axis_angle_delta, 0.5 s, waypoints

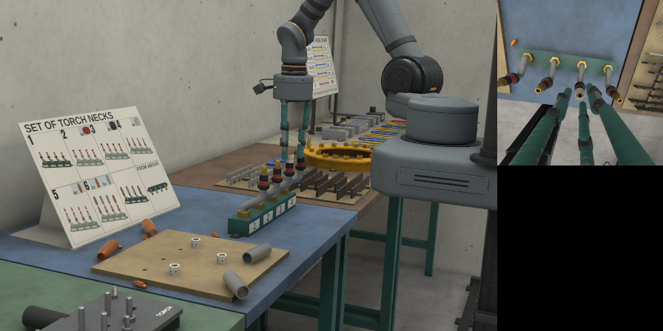R 462 -232 163, 0 -1 -100, 78 -63 1, 36. Base. Camera -125 1324 475, 40 -89 -21, -91 -42 3

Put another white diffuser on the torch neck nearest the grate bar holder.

position: 1.1 5.5 3.8; rotation: -0.03 0.02 1.00 3.9
base: 0.0 0.0 0.0
